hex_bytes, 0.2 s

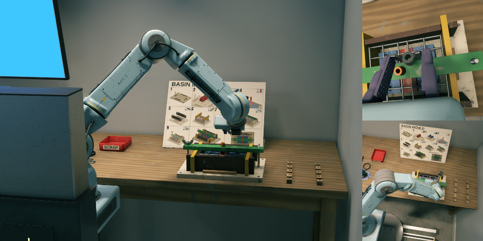R 196 483 1805, 15 64 76, 98 1 -20, 40. Base. Camera 631, 0 24 97, 100 2 0

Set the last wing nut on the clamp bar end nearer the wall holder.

7E0A117928039D37F9933800800800
